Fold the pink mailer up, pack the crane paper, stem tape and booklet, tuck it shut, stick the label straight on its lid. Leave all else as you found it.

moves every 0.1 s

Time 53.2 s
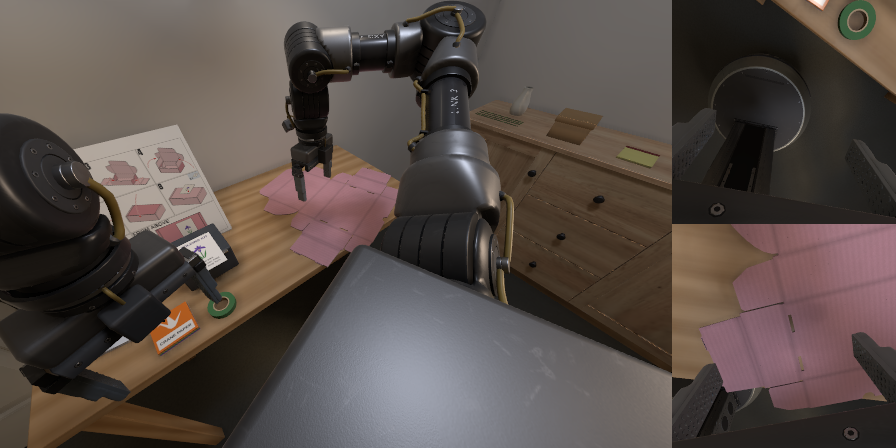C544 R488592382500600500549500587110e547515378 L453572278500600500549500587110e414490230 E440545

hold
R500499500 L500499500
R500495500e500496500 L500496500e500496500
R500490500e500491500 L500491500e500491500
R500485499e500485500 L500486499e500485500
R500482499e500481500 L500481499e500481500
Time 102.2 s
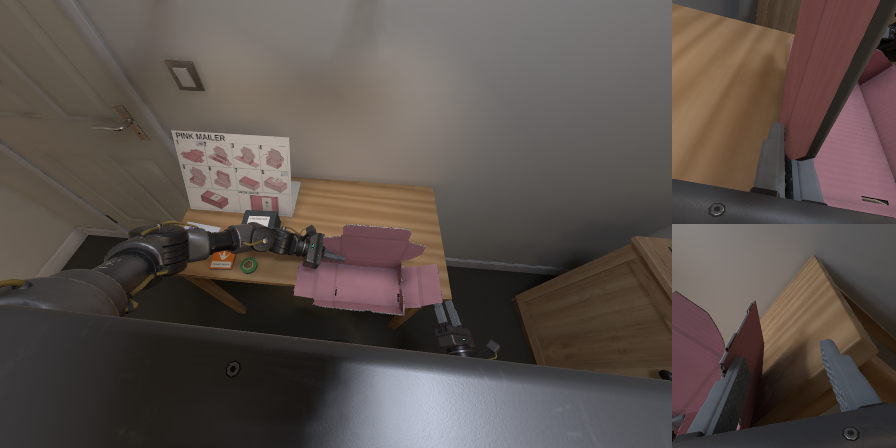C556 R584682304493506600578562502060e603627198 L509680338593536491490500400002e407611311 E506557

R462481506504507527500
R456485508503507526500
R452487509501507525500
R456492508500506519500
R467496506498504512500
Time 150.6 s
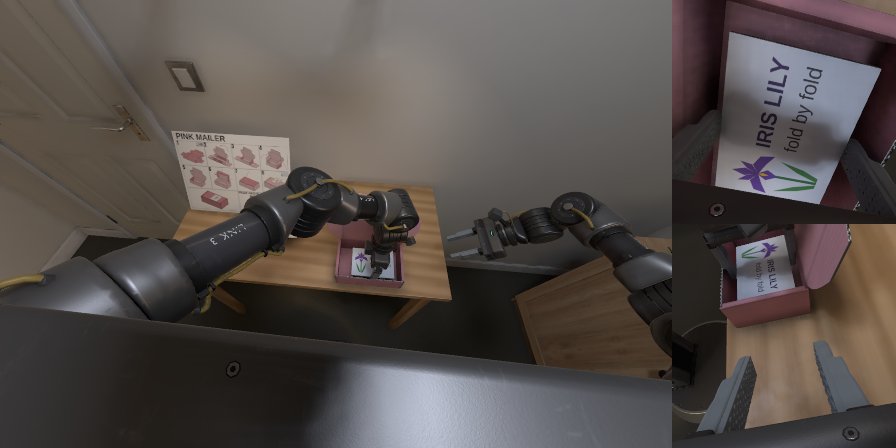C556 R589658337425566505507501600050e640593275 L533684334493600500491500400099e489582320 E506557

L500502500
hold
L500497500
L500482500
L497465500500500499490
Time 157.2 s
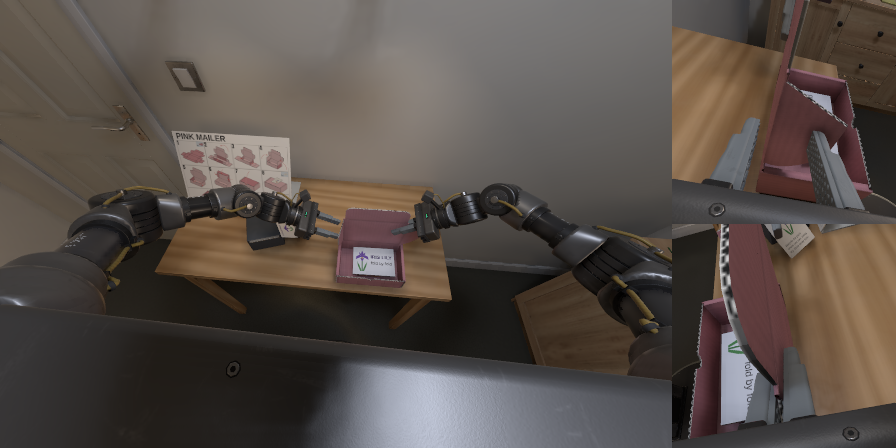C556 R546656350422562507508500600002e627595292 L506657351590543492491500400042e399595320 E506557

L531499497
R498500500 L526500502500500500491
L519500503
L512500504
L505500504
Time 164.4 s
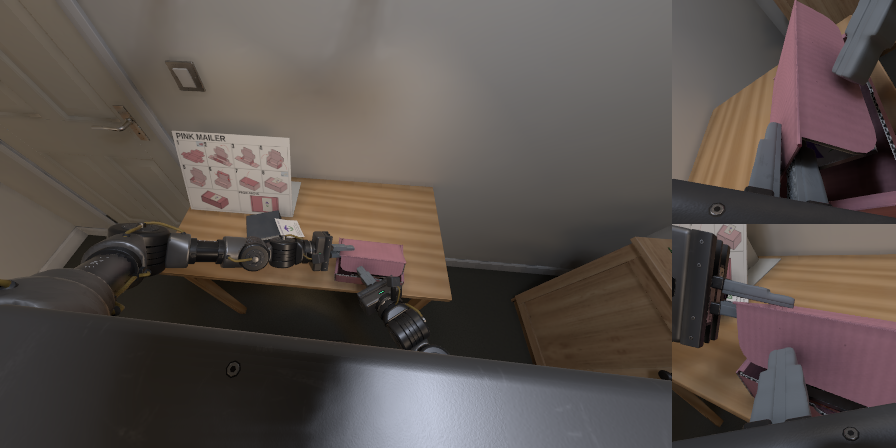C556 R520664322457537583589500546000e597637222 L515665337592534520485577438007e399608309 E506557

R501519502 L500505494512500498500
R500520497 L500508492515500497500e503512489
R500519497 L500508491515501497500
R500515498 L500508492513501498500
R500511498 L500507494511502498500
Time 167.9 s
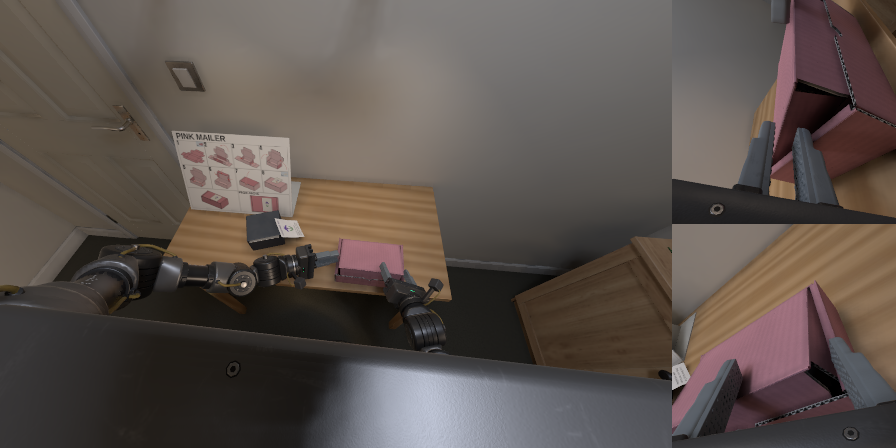C556 R547669325488545589590543490074e593636213 L502670335593520531489595471019e393613299 E506557

R500502500499500499500 L482495499481487497500e482496488
R499502499499500495500 L485493498476482495500e483498485
R498503498498500491500 L486492499476482496500
L491495498484488497500
R498501499499500496500
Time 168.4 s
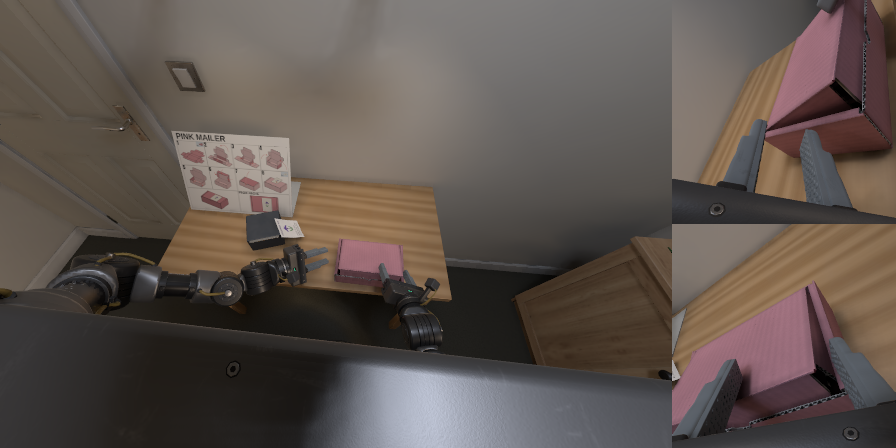C556 R546670324492546588593536489075e590636212 L494668334585527545505580441030e385612293 E506557

R499501500
hold
L500500501500500500500
hold
hold
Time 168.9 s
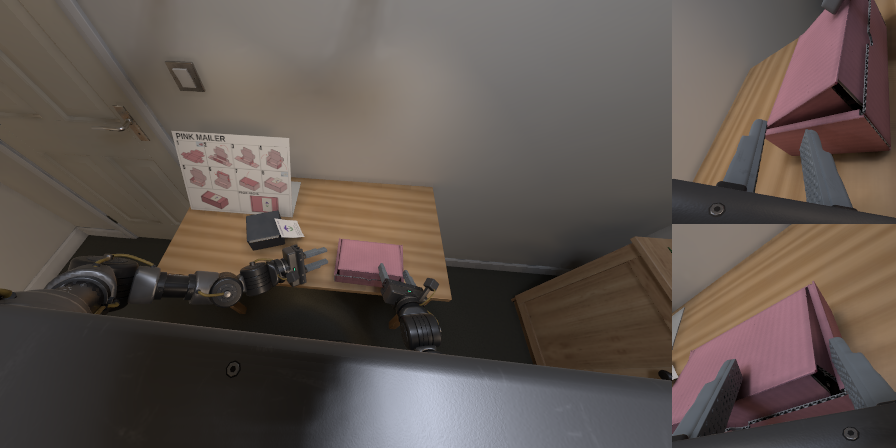C556 R546670324492547588593536489074e589637212 L494668334585527545506580440030e385612292 E506557

R498503499499499492500 L494498499491492498500
R496505498498499485500 L488495498481485496500
R495506498497500480500 L484494497475481494500
R495506498497500479500 L482494498475480494500
R496506498497500479500e470505504 L482495498476480493500
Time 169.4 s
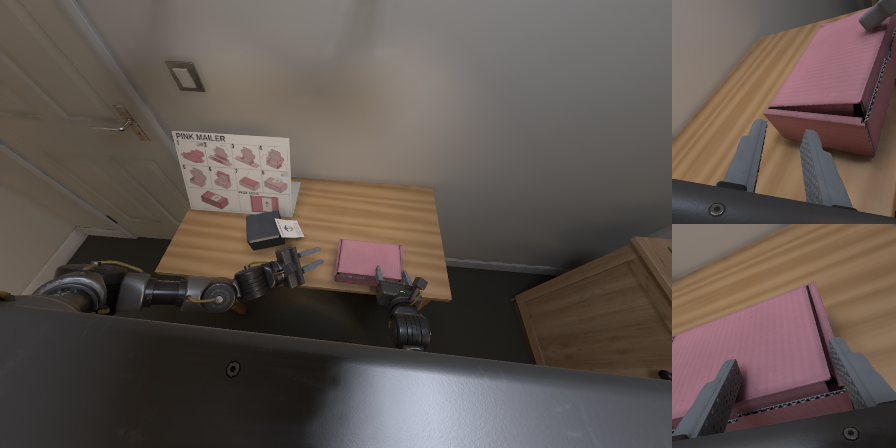C556 R545672324503549587598514489075e580638212 L489665334576536554526559424030e381612288 E506557

R499506499497500479500 L481496499476479493500
R500505500498500483500 L481496499478479491500
R500503500499500487500 L479497498479478490500e491497490
R500502500499501493500 L477497498481477488500
R499498500499501497465 L476497499483476487490
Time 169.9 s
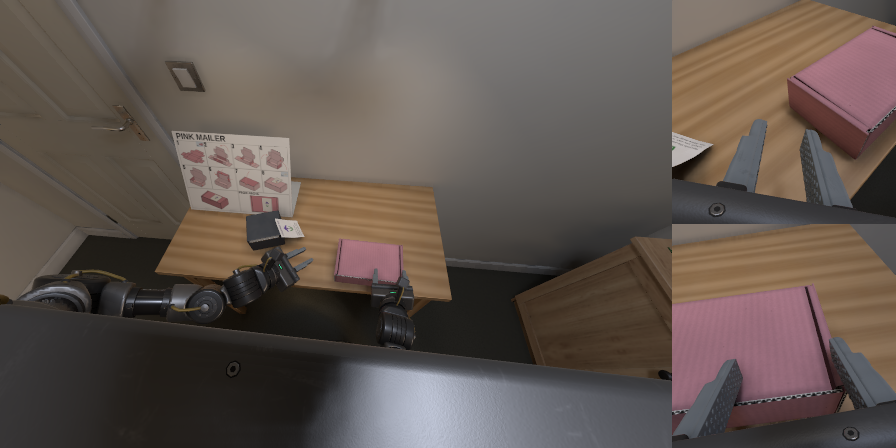C556 R544674323515549586599489489074e570640214 L479664333561547563561524424030e377610282 E506557

R500488500 L476498499486476485500
R502476501500498501500 L478499501490475483500
R510474504501490503500 L481501503494474482500
R519481506501481505500 L485503505497473482500
R526489508501475507500 L488506509498473483500
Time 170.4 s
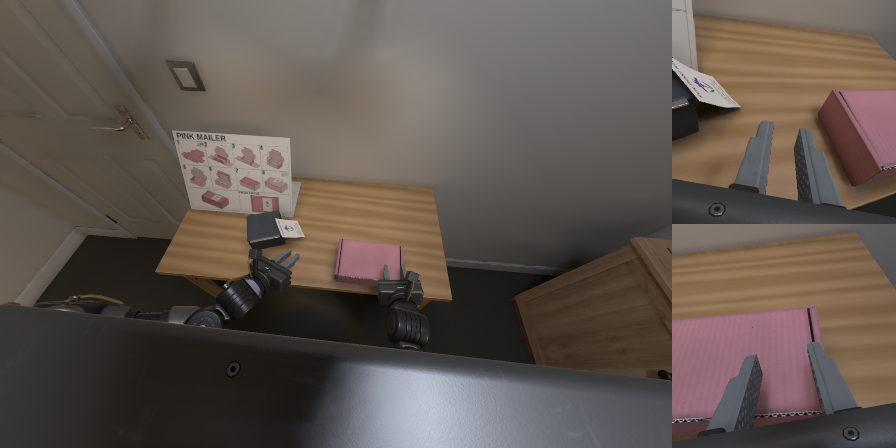C556 R548665325504549587600491500040e583639214 L469664334544544578589491455020e379617271 E506557

R526494507500474507500 L490508512498473483500e528527481
R522498506500478506500 L490511516498473483500
R515500504500483505500 L490513518498472482500
R507501501 L491514519498472482500
R503500500499496501500 L493515520498473483500
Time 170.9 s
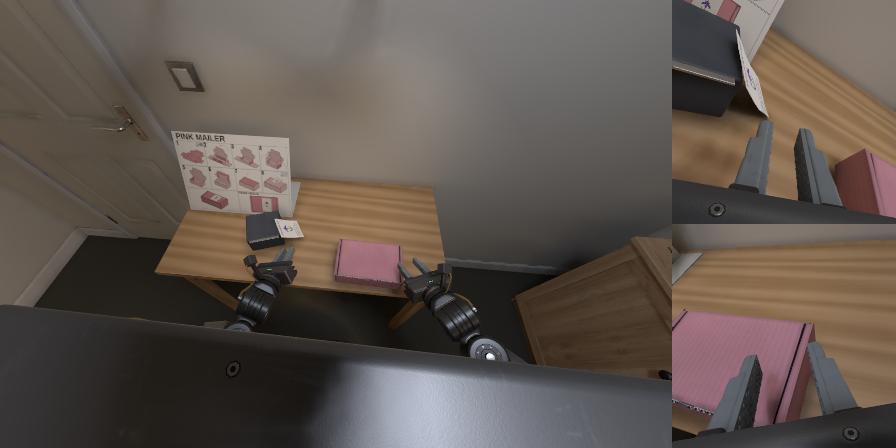C556 R556664327473548584595499531040e620625223 L464669340518538591593462498020e393629262 E506557

L496516523498473483500
L498518524498473484500
L500515521499477486500
R500500500 L501511515499483490500e539512495
L500506508500490494500e524507495
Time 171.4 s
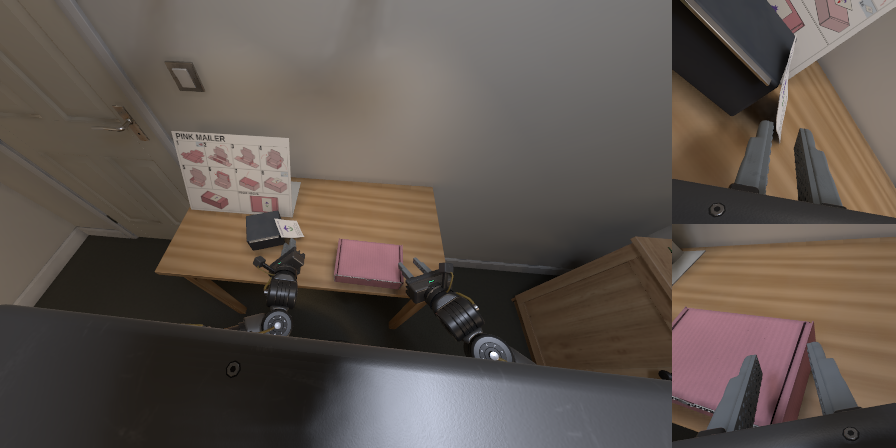C556 R556664327472549583595500532040e621625224 L462676350491539592575442532020e414638261 E506557

L500503503e512504496
hold
hold
hold
L499502505
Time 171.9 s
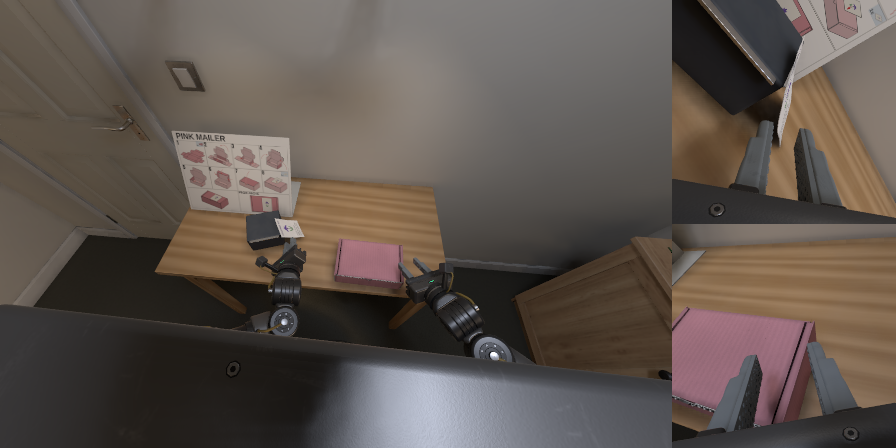C556 R556664327472549583595500532040e621625224 L463677351488539591572440535020e418639260 E506557

L498505511
L497508517
L497509520
L497508519
L498507517
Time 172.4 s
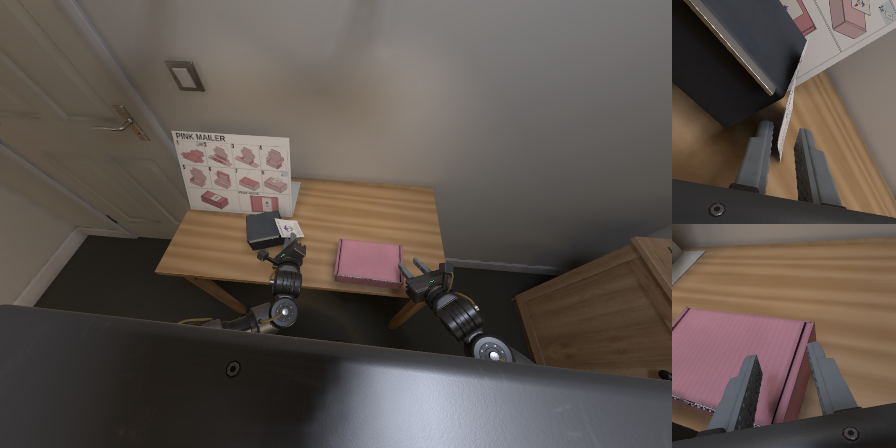C556 R556664327472549583595500532040e621625224 L461680359488539591572440535020e419638264 E506557

L499505513
L499504509500500500480
hold
hold
L500500500
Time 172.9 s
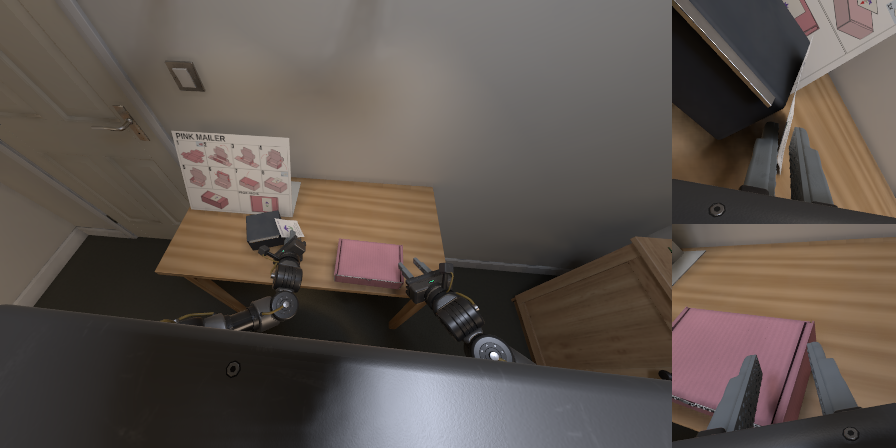C556 R556664327472549583595500532040e621625224 L461682363488539591572440535012e419638266 E506557

hold
hold
R499500500501499500490
R496498499506496497500
R491497498511492493500 L501499500
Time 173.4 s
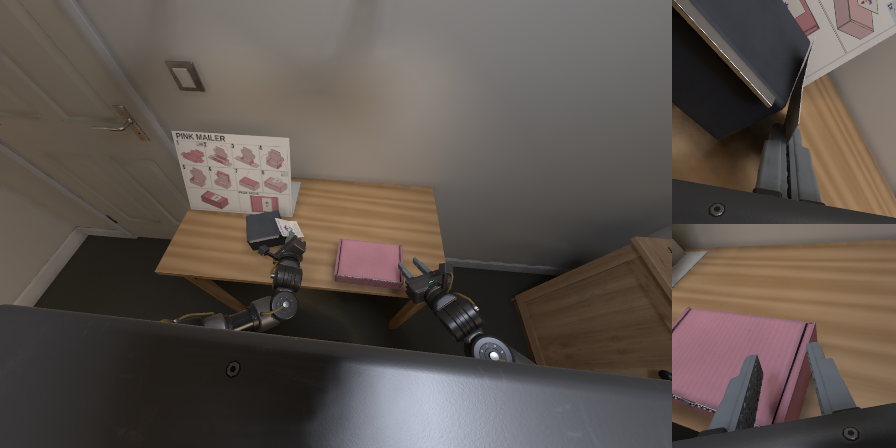C556 R556663327471547584594498533031e621625224 L461682363488539591572440535000e419638267 E506557

R486495497517487489500 L502496501
R482494497521484487500e501499501 L505491502
R481493497523483486500 L507484502
R481493497523483486500 L509477501e501499506
R481493497524482486500 L510470500
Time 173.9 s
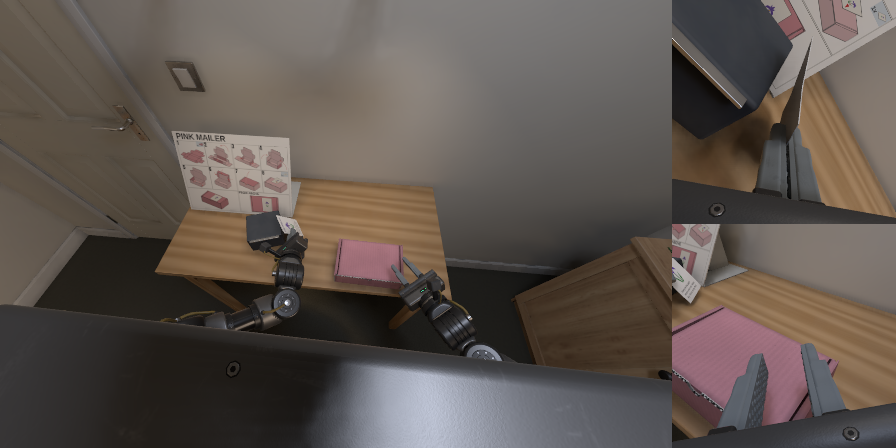C556 R548661325458526587580466549030e621625224 L463677363488539591572440535000e420638268 E506557

R480492496524482485500 L512465498500501499500
R480492496523482485500 L519463492499506495500
R480492497523482486500 L526463487498512490500
R481493497523482486500 L529469482498518485500e460489501
R480493497523482486500 L527477480498522481500
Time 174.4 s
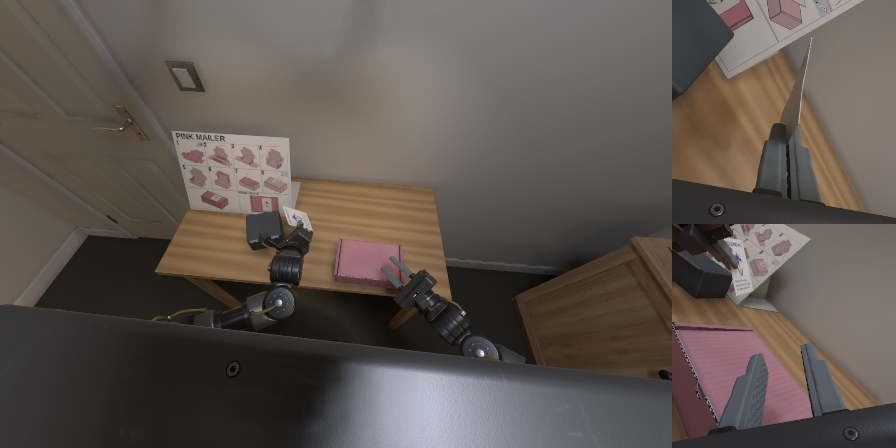C556 R538657324436505577552429548030e623624232 L473659359506541591569432527000e413636268 E506557

R480493497523482486500 L523485478497523480500
R480493497523482486500 L522488477497524480500
R481493496523482485500 L522491477497525480500
R481493496523482485500 L522493477496525479500
R481493497523482486500 L521495477496525479500
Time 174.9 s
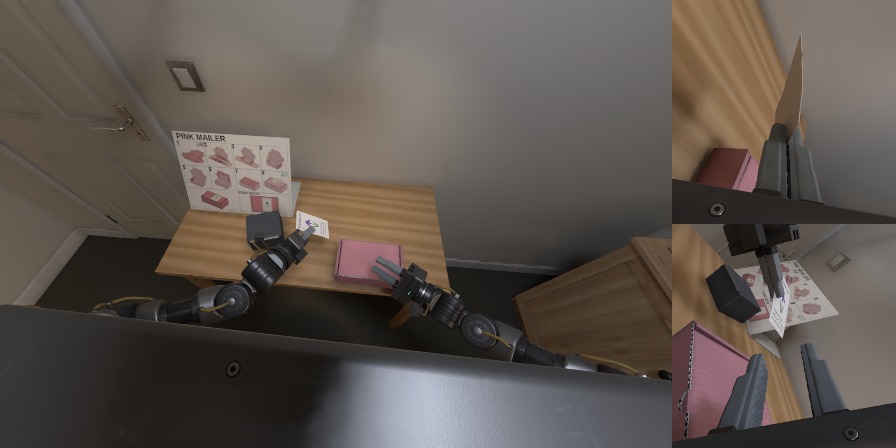C556 R529654322417497555520406526030e626621245 L484653349551535578549413507000e388624273 E506557

R481493497523483486500 L520496477496525479500
R484494498519486488500 L520498477496525479500e482481516
R488495498514489491500 L519498477496525480500
R494498499507493495500 L520499477496525480500
R498499499503497498500 L519499477496524480500
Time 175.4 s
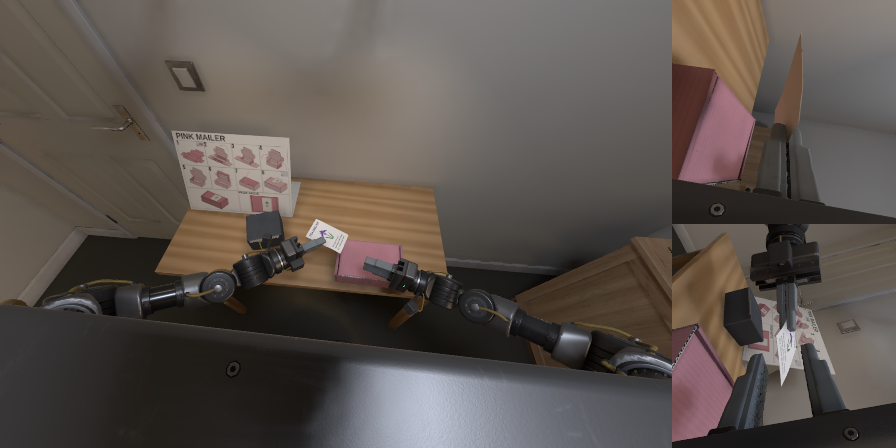C556 R522651321407500536500400500030e628617257 L494651338586516549519402498000e382616279 E506557

L516500481497520483500
L511501486497515488500
L506500492499509493500
L502500497
hold
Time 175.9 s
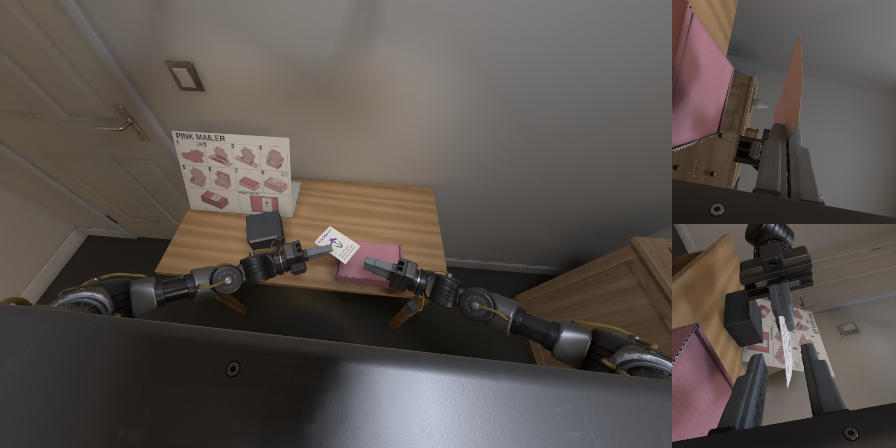C556 R522651321406500535500400500030e628617258 L499651332596500529500400500000e385618282 E506557

hold
R495501504
R490502509
R484502514500501500500
R482501515
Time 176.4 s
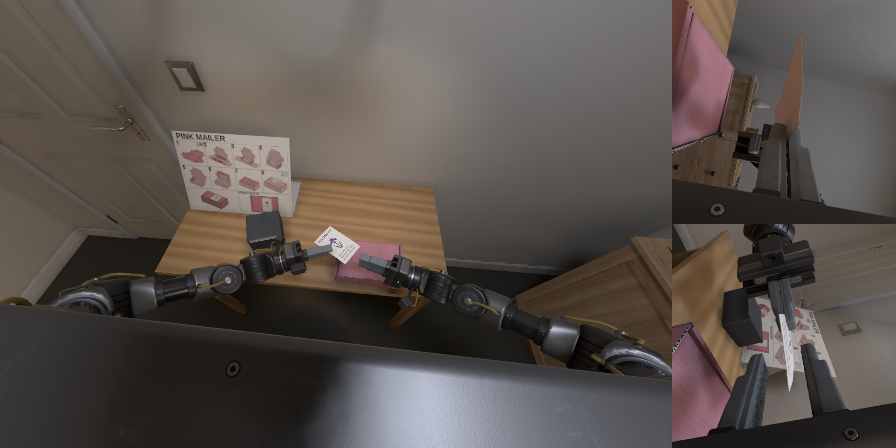C556 R518652325407500536500400500030e625619260 L499651332596500529500400499000e385618282 E506557

R482500514
R485500511
R489500509
R492500506500500500470
hold
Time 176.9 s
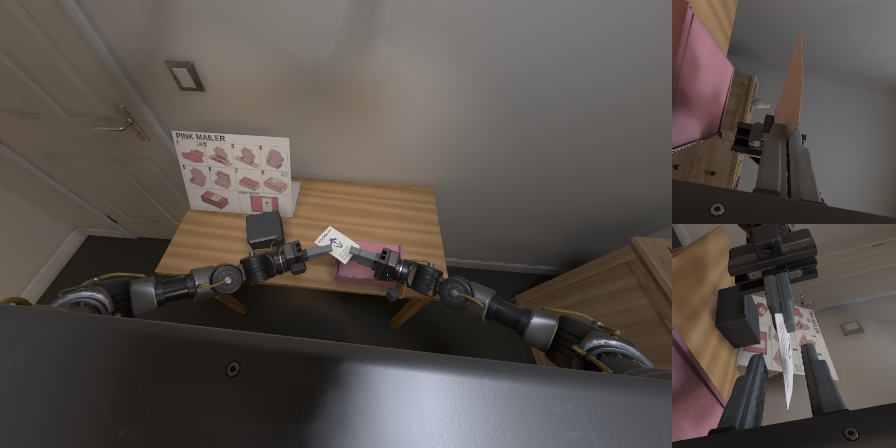C556 R511652329407500536500400500030e619621264 L499651332596500529500400499000e385618282 E506557

R499500501
hold
hold
hold
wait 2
L500499500500500499526
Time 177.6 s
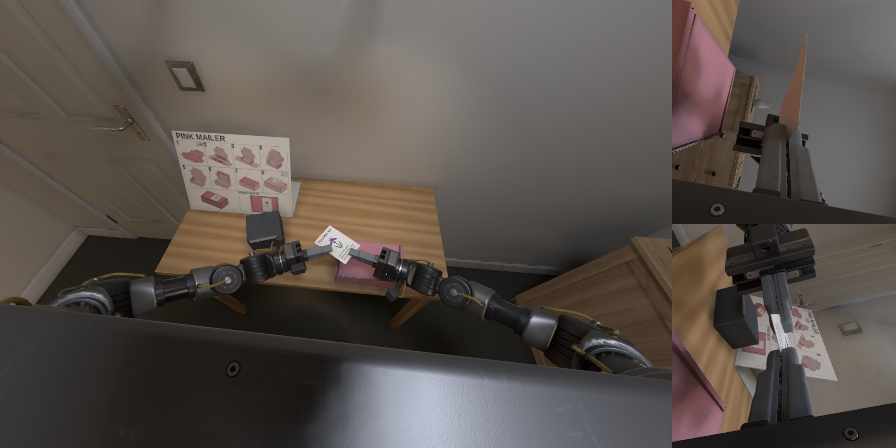C556 R511651329407499536501400500000e618621265 L499651332596500529501400500000e385618282 E506557

hold
hold
hold
hold
R500500500
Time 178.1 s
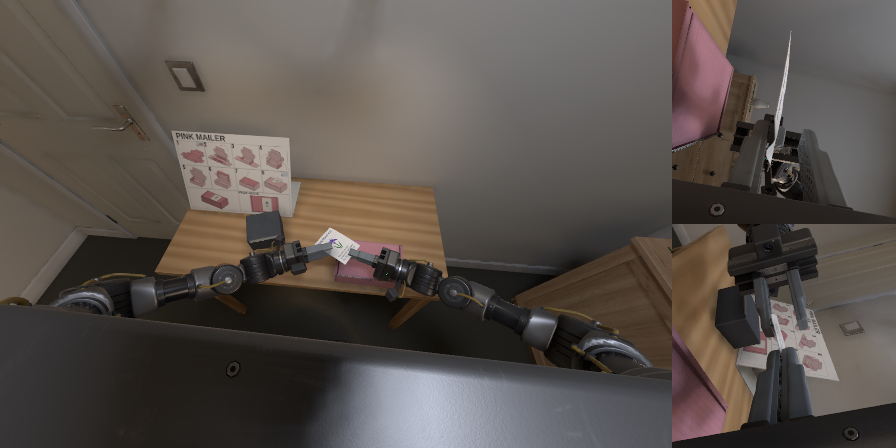C556 R511652329407500536500400500000e618621265 L499651332596499529500400500026e385618282 E506557

hold
hold
L499500499
L491500497
L481500494
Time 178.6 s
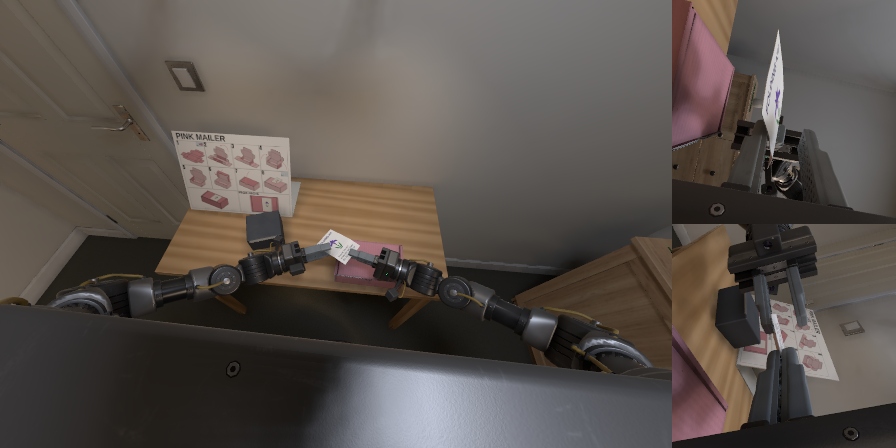C556 R511652329407500536500400500000e618621265 L497651331596500529500400500026e384618282 E506557

L474500493
R500500499500501500500 L473500492501501501500
R504502499499506499500 L471499495509504506500
R510504499498512499500 L470499497517508511474
R515506498496518499500 L476500500522509515500
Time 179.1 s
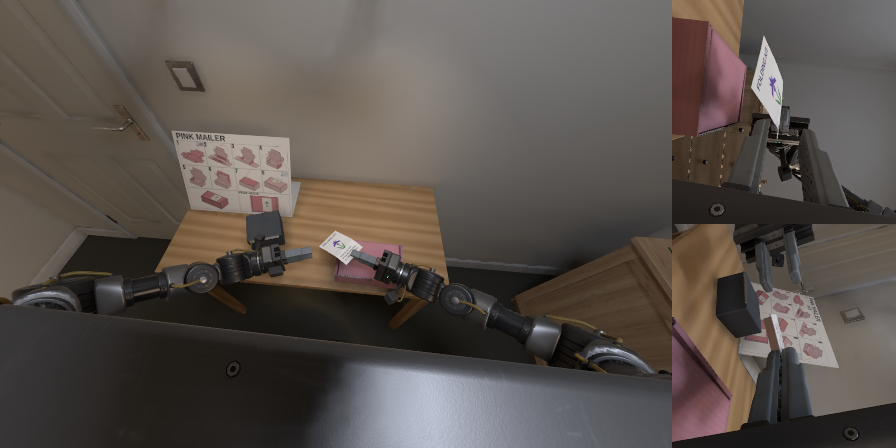C556 R514653329411501545499400502000e619622261 L483651329597505523509401485022e374610280 E506557

R517507497496522499500e500510464 L486500500523510516500
R519508497495525498500 L496501502524510516500
R519508497495526498500 L501501503524510516500
R520508497495526498500 L505503505523510516500e501484523
R519508497495526498500 L507504506523510516500e504485524
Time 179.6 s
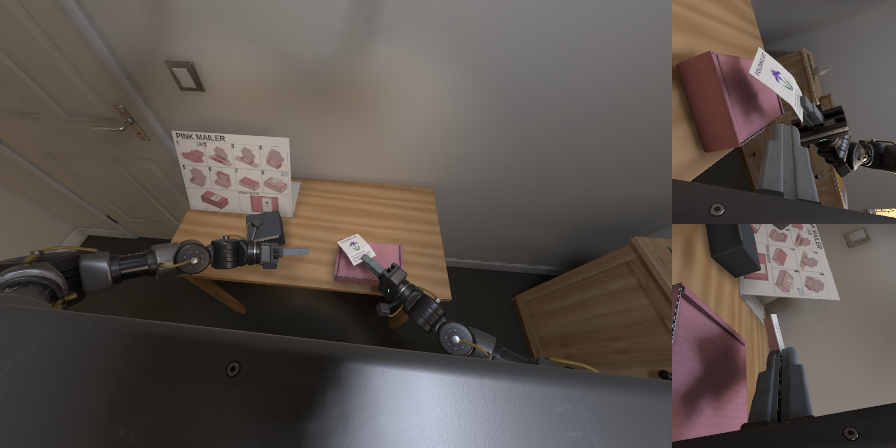C556 R523657328436509576498401510000e617628243 L482652330596524513528420446000e371600289 E506557

R520509497495526498500 L511505509523510516500
R519509497495526498500 L515506510523510516500
R520509497496526498500 L520507512523510515500
R519508498496525498500 L524508513523510516500
R516507498496522498500 L530509516523510516500
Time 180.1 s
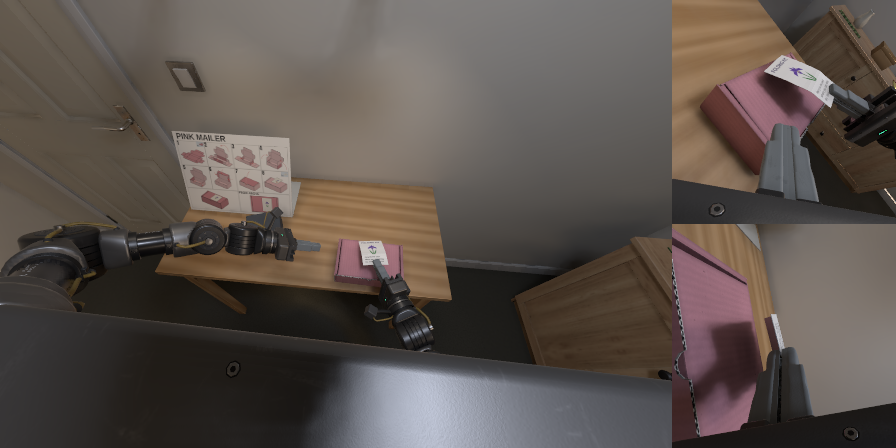C556 R532661327472517594501402518000e603635227 L491656336589544511532456416000e377597300 E506557

R512505498497517499500 L535510517523510516500
R507504499498510499500 L543511519523510516500
L547511519523509516500e548504534
R501500500 L544509517519507513500e545503529
L535507513514505510500e537502521
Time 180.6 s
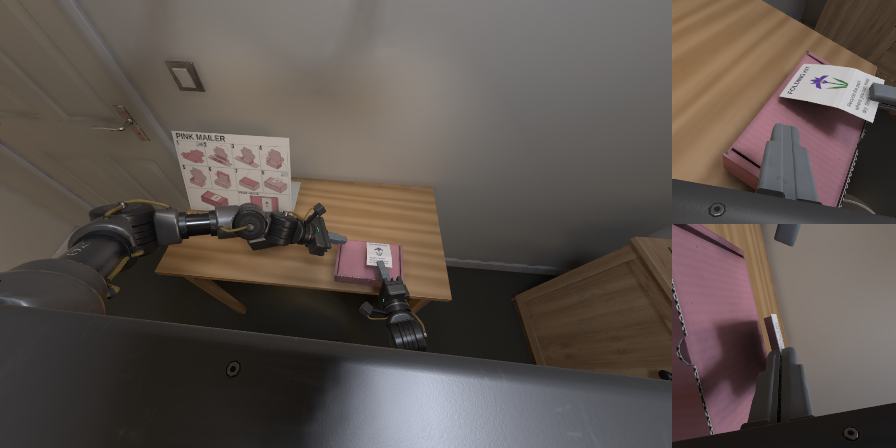C556 R534662326483520597502402521000e594637222 L511661344578560517525495403000e397599315 E506557

L519504506507503505500e521501511
L506501502503501502500
L499500500
hold
hold
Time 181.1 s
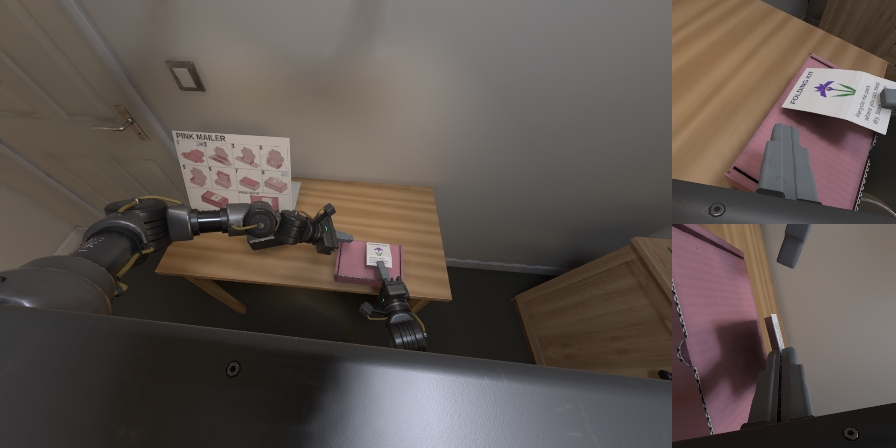C556 R535662326483520597502402520000e595637222 L514661345577561518523500403000e402599318 E506557

R500506501
R498512501 L503500499
R497519498 L516501498
R498522495 L532504496
R500520494 L550511494
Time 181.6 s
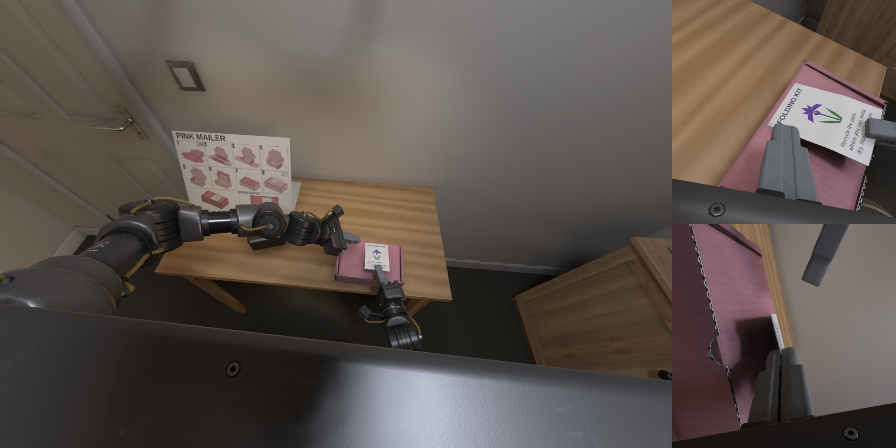C556 R534669325483520597502402520000e593638222 L522662344577561518523500403000e407601319 E506557

R501515495 L557520492
R501508497 L543527494e544518499
L521529497e527513495
L504524500e512509495
L500517499500500500500e506507494
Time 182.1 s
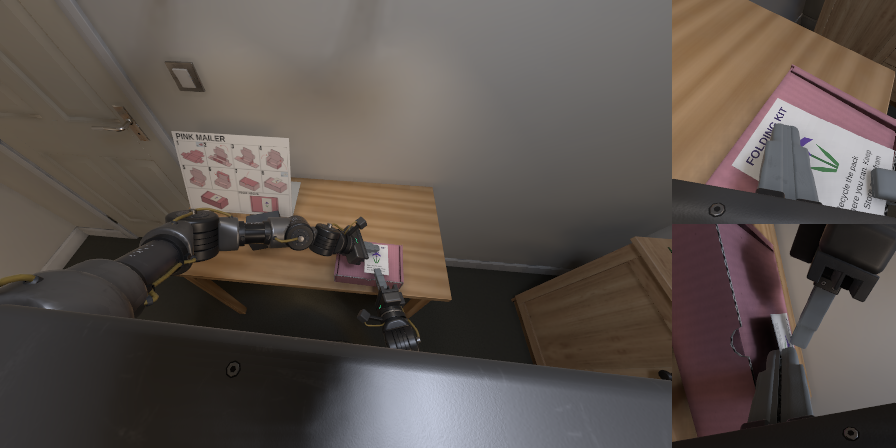C556 R534672324483520597502402520000e592638221 L536674343577561518523500403000e424609318 E506557

R499498500 L499508500
R500497500500500500513
R500497500
hold
hold
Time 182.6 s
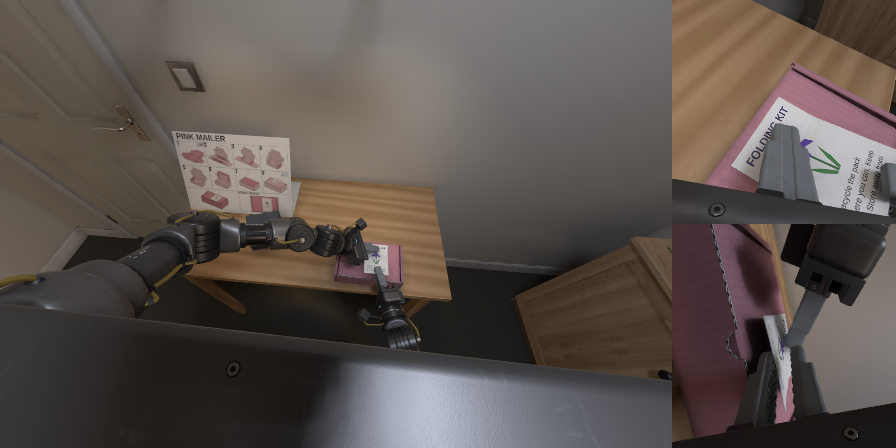C556 R534671324483520597502402520013e592638221 L536675343577561518523500403000e425610318 E506557

R500500498
R499500490
R498499482
R497499477
R499498475500501500517 L499502499
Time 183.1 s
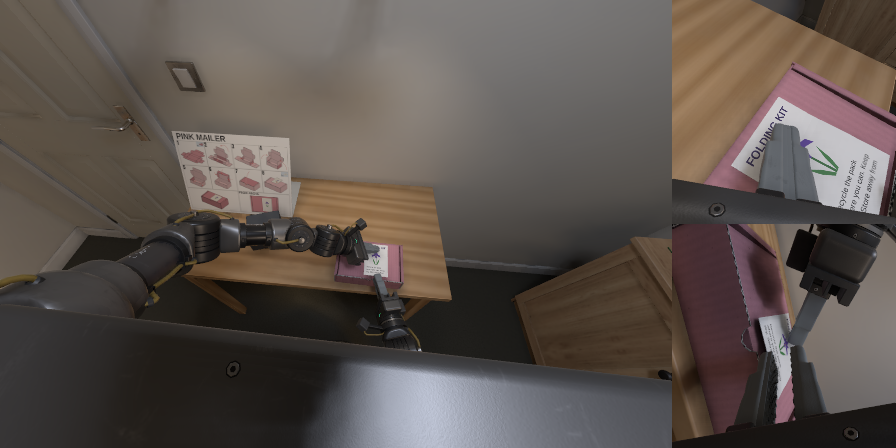C556 R533671317483520597502402521013e592637217 L536675343577561518523500403000e425610318 E506557

R513487472e518490480 L498495494
R530475469500500500540 L497489488
R546469473500500500540 L497491480
R554469481500500500540 L498501475
R557473488501500500540 L499510481
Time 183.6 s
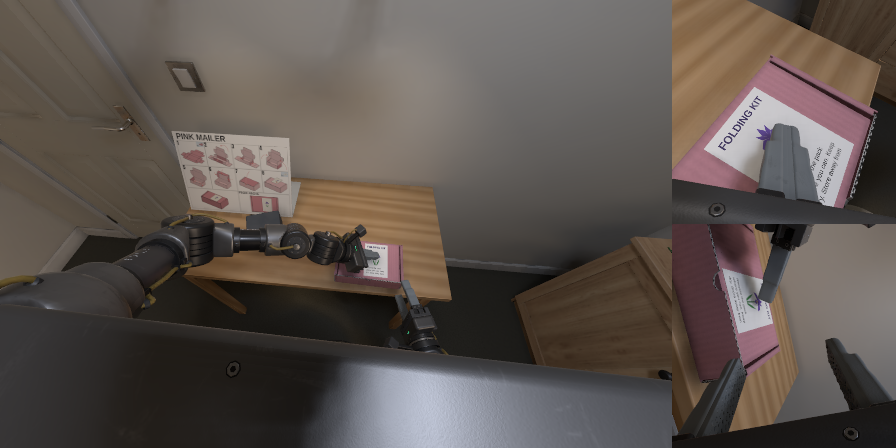C556 R550659306484521597502402521076e608628207 L535673335577562518523500403000e421611316 E506557

R559476490501500500540 L499510491
R561479491501500500527 L498499493
R560482492 L498489486
R551486493 L497491478
R538491494e530471505 L497502474
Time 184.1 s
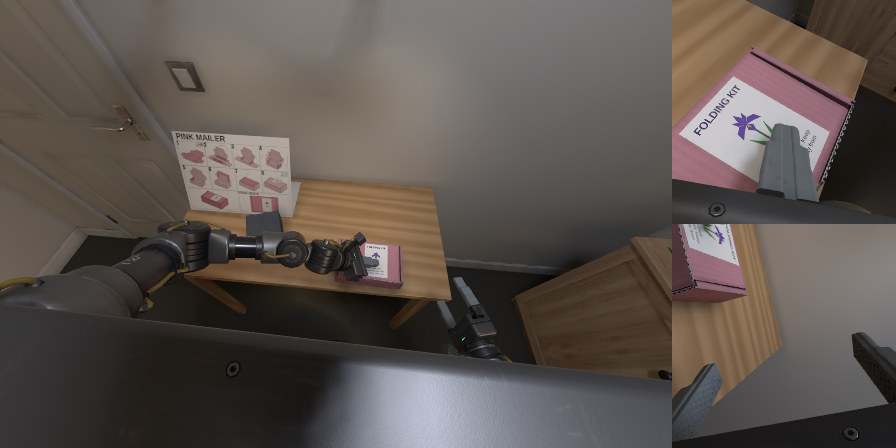C556 R577651301483520597502402520110e633609205 L534672328577562518523500403000e419612314 E506557

R521496497 L497510480
L497509491500501500540
L493493501499501502540e496491508
L486478506498502505540e489478519
L466476516498503509540e479465525
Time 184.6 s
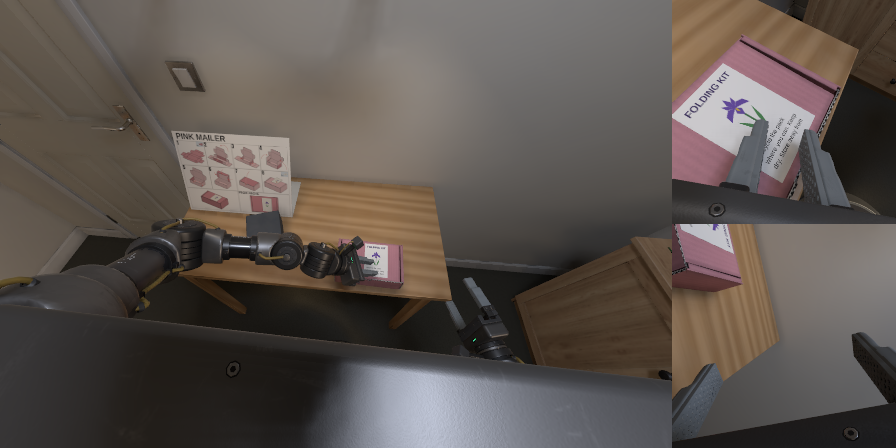C556 R581650301484520597502402520110e638605206 L530669325574565516521500402035e416611314 E506557

L447488524497505514527e472459525
L434497532497506516500e469455523
L432499535497506516500
L433499537498506517500
L434500538498506518500
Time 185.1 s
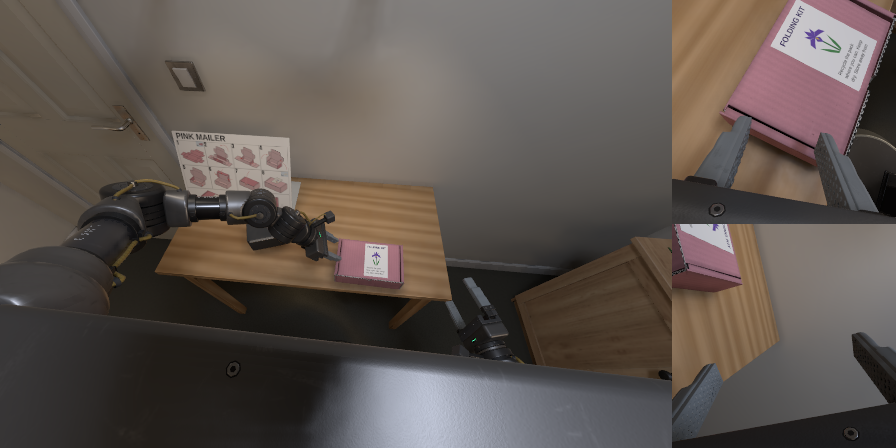C556 R581650301484520597502402520110e638605206 L500667340557582507512500401055e403592323 E506557

L435503540498506521500
L436508541498507523500e506465519
L441517542499509526500e523471522
L446524541499509528500e538480522
L456525535500508526500e543488519
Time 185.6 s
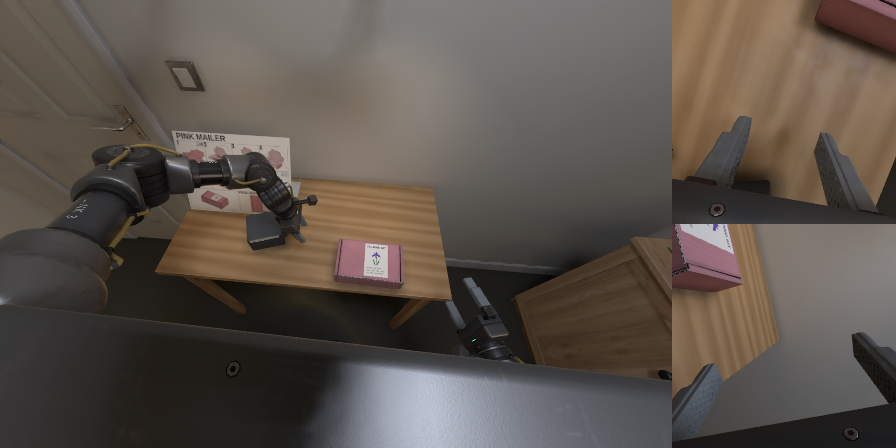C556 R581650301484520597502402520110e638605206 L472675360521598500499500400055e408578332 E506557

L468520526500506521500e539495513
L482512514500504512500
hold
hold
hold
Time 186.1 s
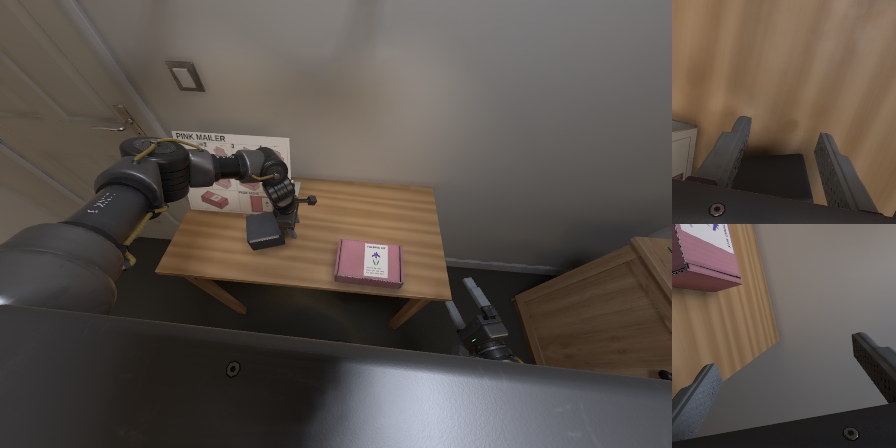C556 R581650301484520597502402520110e638605207 L465679365508600499495500400055e418577335 E506557

hold
L498506502
L493511503
L487514504
L483512505
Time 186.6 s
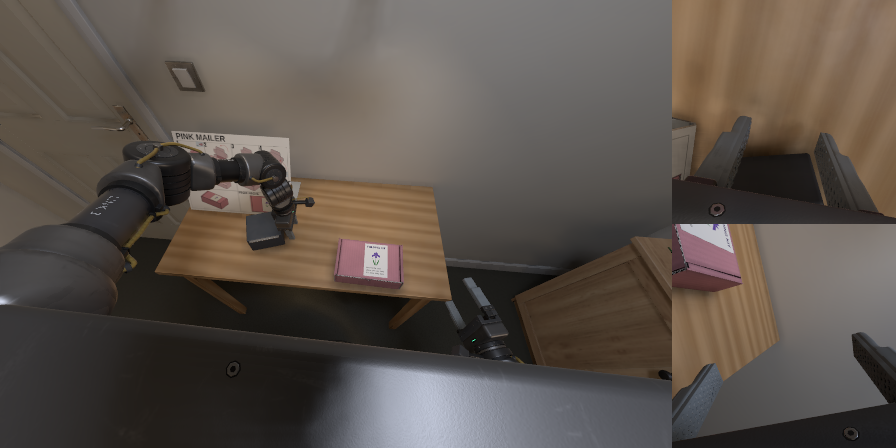C556 R581650301484520597502402520110e637605206 L462683366507600499494500400055e418579335 E506557

L482509504
L483505503
L485501503
L483501503
L479501505
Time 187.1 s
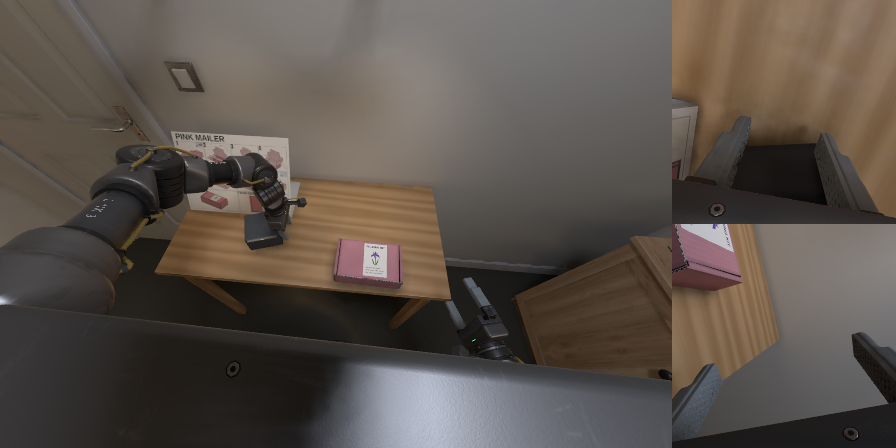C556 R580650301484519597502402520110e636605207 L455684367508600499495500400055e413580334 E506557

L479501505
R497499501 L480501504
L486499503
L501492500500500498500
L517481495500498494500
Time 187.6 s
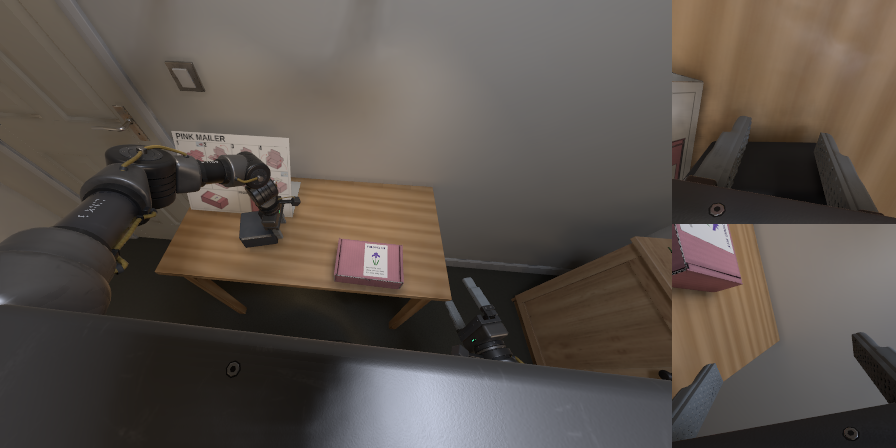C556 R581650301484520597502402520110e637605206 L452683367509600499497500400055e411579333 E506557

L531468484500495490500
L535462472500493487500e470487493
R501500499 L533459462501490485500
L528458455501488483540
L520461450502485481540
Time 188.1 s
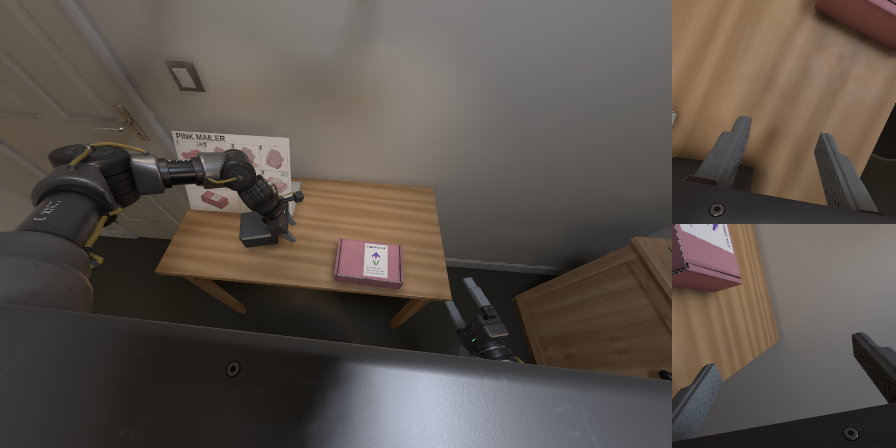C556 R581650301484519597502402520110e637605207 L467664352531595505512501401055e396575328 E506557

L514464448503482479540
L509469447505480478540
L506473449506479478537
L503479458506481482500e459514454
L500486470504485486500
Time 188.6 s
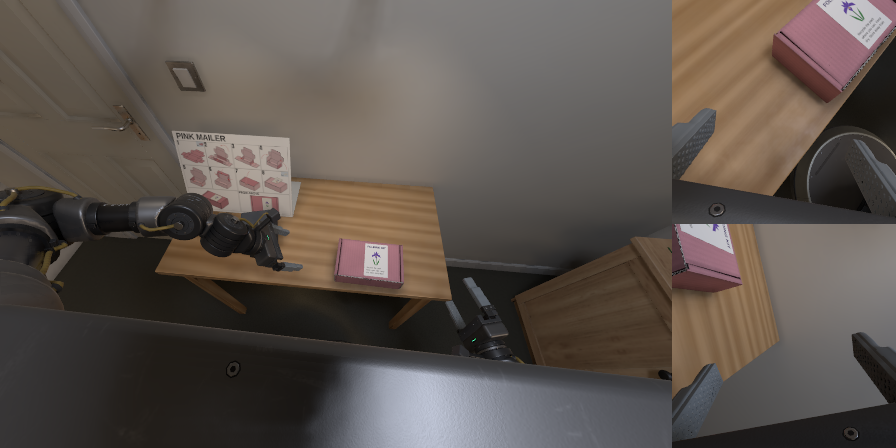C556 R581650301484519597502402520110e638605207 L471651330554580527543501410110e373580308 E506557

L500492484502491492500
hold
hold
L500501500
hold
